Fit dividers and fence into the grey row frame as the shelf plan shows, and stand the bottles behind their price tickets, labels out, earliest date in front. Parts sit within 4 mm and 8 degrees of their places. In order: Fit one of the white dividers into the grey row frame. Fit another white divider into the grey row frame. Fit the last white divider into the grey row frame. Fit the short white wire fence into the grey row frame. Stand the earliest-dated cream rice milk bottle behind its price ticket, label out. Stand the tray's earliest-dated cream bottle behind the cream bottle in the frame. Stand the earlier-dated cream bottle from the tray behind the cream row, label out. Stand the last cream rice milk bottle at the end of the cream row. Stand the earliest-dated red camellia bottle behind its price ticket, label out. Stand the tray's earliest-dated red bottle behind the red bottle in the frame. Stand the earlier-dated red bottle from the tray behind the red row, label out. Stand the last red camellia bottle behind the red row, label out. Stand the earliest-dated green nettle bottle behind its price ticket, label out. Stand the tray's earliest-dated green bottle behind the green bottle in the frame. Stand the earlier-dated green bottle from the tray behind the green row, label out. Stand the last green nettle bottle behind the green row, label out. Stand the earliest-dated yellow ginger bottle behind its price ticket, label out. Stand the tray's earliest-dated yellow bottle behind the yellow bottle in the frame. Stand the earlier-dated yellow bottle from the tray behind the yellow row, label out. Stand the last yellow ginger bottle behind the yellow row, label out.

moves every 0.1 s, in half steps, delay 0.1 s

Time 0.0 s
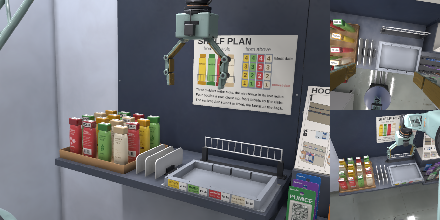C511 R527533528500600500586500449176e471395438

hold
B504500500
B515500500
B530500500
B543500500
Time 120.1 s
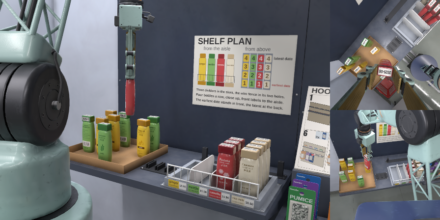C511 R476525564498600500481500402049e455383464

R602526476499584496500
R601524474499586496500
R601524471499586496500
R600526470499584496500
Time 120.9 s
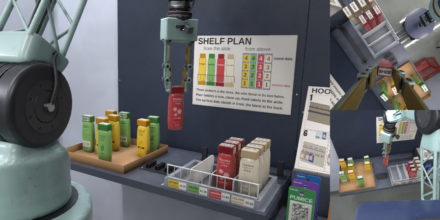C511 R520537552498600500400498493049e477387464

R597526464499580496500
R599528463499572496500
R599526460499552498500
R599524457500532500500
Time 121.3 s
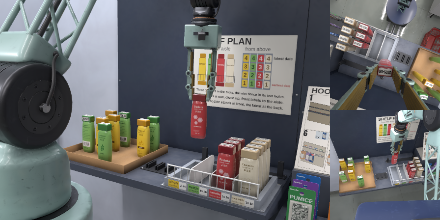C511 R542542544498600500411498545049e489390463

R595526455500516497500
R591526456498506494500
R585522458498502494500
R575520462
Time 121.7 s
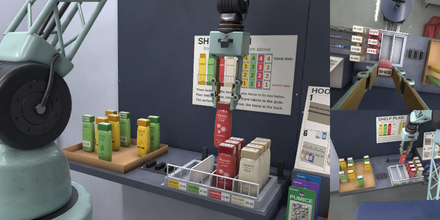C511 R560547535498600500415498552049e501394461

R554514471
R532508482
R514504491
hold
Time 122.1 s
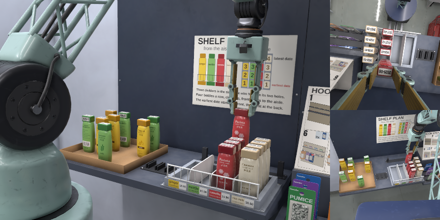C511 R570550529499600501415499552049e506396459

hold
hold
R497516500
R496540495
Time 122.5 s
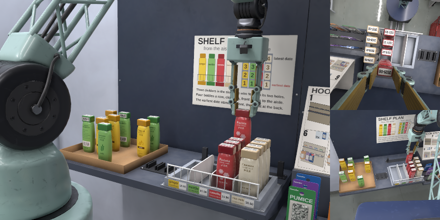C511 R570552529500600500414500552049e506396460

R494566492
R494578489
R495574491
R496560495
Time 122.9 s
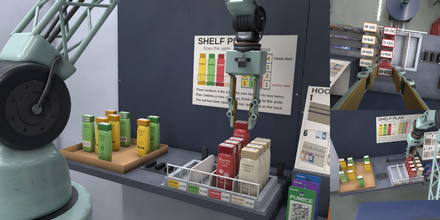C511 R569566527500600500414500552049e510402465

R497536497
R500522500500500500510
R500510500500500500506
hold
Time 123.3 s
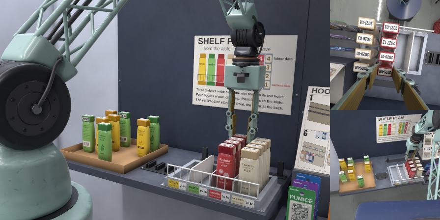C511 R569574527500600500414500552050e513404467

hold
hold
hold
hold
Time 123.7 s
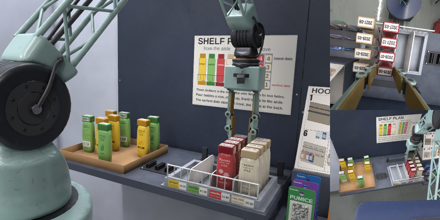C511 R569574527500600500414500552055e513404467

hold
hold
hold
hold
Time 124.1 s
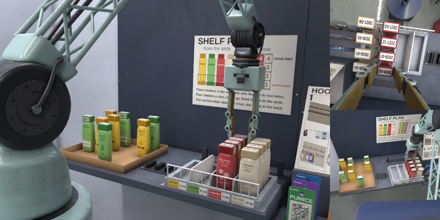C511 R569574527500600500414500552055e513404467

R500482500
R496464501
R474456506500494500500
R447464515500486500500
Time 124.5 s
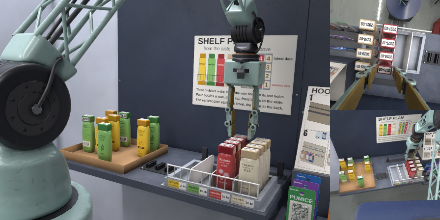C511 R566568527500600500414500550055e509401465

R421476524500464500500
R404488528500440500507
R400500530498424501500
R402500529498416501500
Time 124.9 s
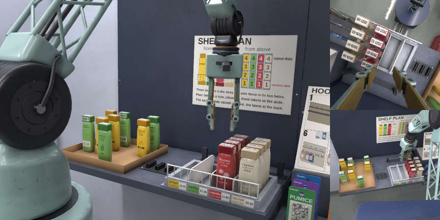C511 R547564533501600500401501512062e497396467

R405502529500412503500
R404500528500412503500
R406500528500414503500
R405500526500414503500
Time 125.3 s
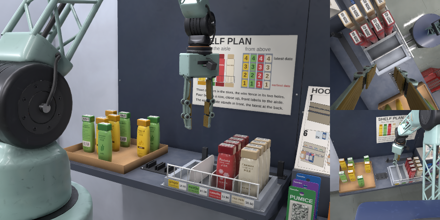C511 R526564539502600500414501448062e485393470

R406502528500412503500
R405502526498412504500
R405500529498414504500
R405500529501414504500
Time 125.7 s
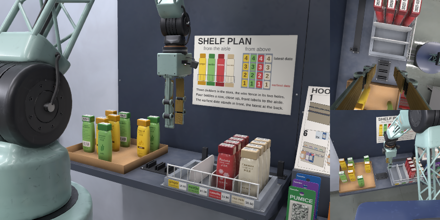C511 R503564546502600500473500404062e474392474

R404500528501412504500
R405500526500412503500
R406500528500414503500
R405500529498414504500
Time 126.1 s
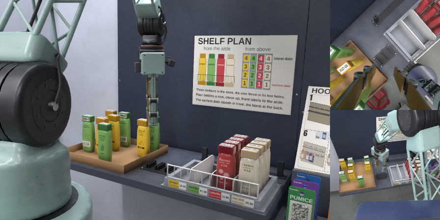C511 R485564552502600500531499405062e463391477

R404502528499414506500
R402502529501418504500
R400500530501432504500
R396500531500450503500
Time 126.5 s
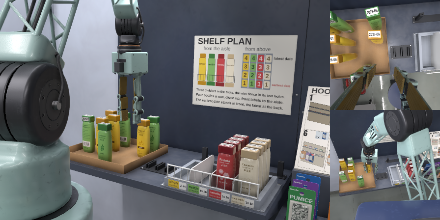C511 R463564558501600500579499439062e451392480

R400502530500472503500
R412500526
R438500520501500504500
R463500512
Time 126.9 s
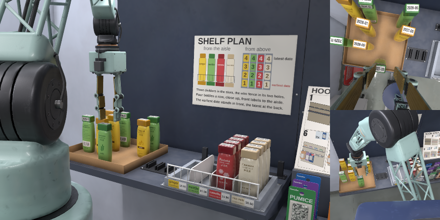C511 R444564564502600499587498450062e441394483

R484502506
hold
hold
hold
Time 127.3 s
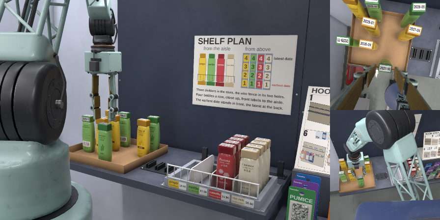C511 R443565564500600500587500450062e440394484

R502514499
R503530500
R501540502
R500536500500500500497
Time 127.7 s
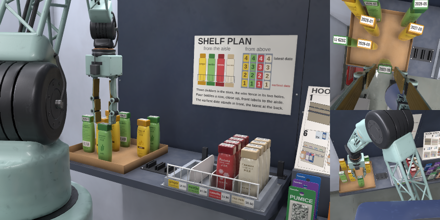C511 R443570564500600499587500450062e441396487

R500524500
R500512500
hold
hold
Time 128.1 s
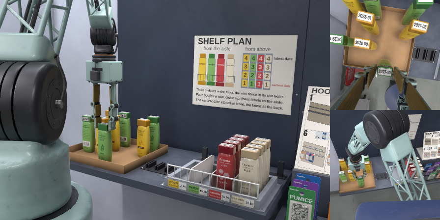C511 R443574564500600499587500450059e441398489

hold
R500500500500500500486
hold
hold
R500500500500500500493
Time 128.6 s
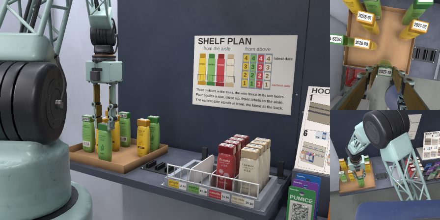C511 R443574564500600499587500450049e441398489

hold
hold
R500486500
R500468500
R500438500
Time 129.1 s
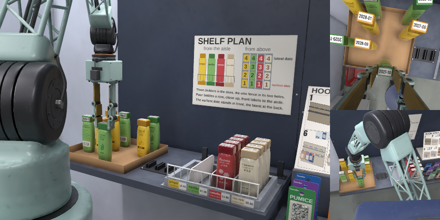C511 R443569564500600500587500450049e441397487

R503416500
R515410490
R533422480
R557450466
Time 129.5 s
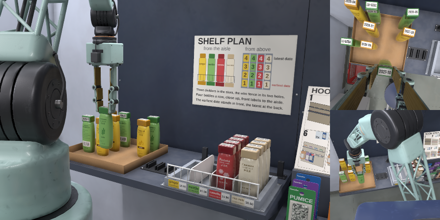C511 R448551561500600500587500450049e442388475

R577476452500502500500
R588494446
R589496445
R590500446
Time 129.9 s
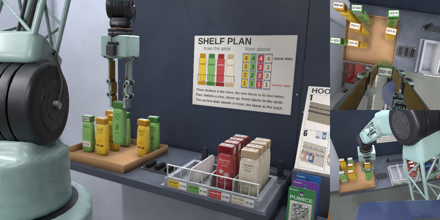C511 R467550550498600501586502449049e451383466

R590500446
R591500443
R591500443
R589500445
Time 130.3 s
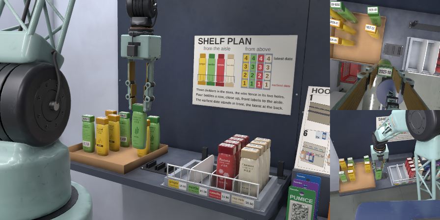C511 R486550537498600501586502449049e461381459

R589498445
R590498446
R589500445497502497500
R589502445
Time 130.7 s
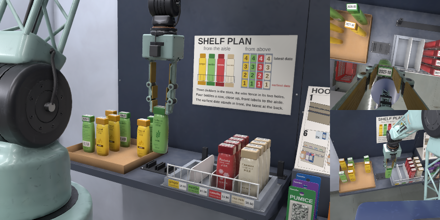C511 R503550527498600501586502449049e470380453

R589500445
R590500446
R590500446
R583500450
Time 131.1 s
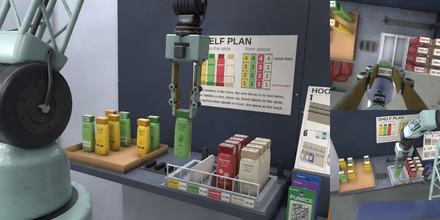C511 R523550515498600501586502449049e479379447

R572500456
R551500468
R532500482
R513500494
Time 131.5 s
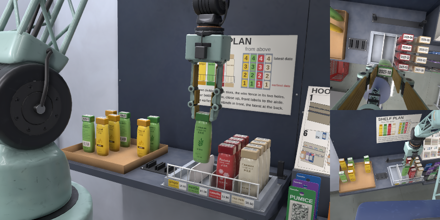C511 R535550507499600501586502448049e484380444

R504500499
hold
hold
R500518500
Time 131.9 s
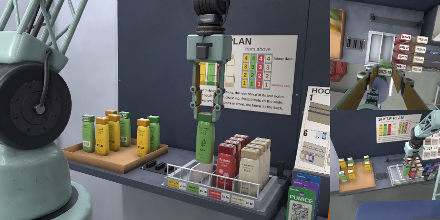C511 R535551507500600500586500448049e484380444

R502540499
R502566499
R500578497
R500576500
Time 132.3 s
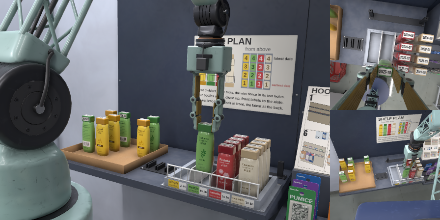C511 R535566507500600500586500448049e490385452

R500558500
R499536498
R499522498500500500510
R499508498500500500506
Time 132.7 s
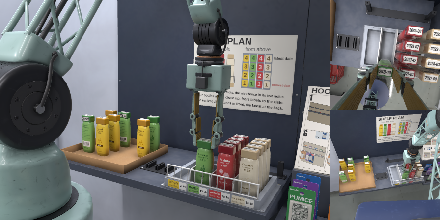C511 R535573507500600500586500448050e495390457

R500502500
hold
hold
hold
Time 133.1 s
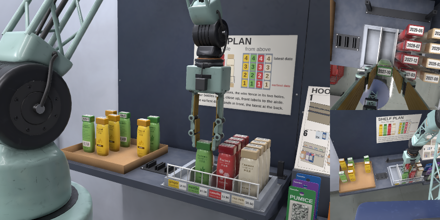C511 R535574507500600500586500448055e495390457

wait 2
R500482500
R498466504
R488458526
R475464552
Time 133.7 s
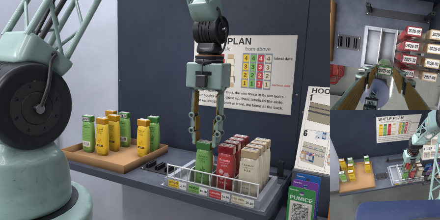C511 R535569508500600500586500448055e492387455

R463478577500496500500
R455490594500494500507
R452500602500494500500
R452502602501494502500
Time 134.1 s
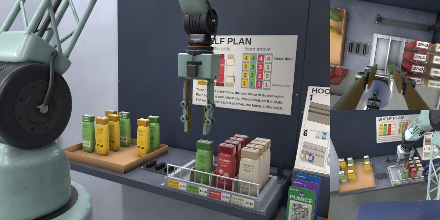C511 R527564525501600499587499451056e485389464

R451500600501494502500
R451500600504494502500
R452500602504494502500
R453502601504494502500
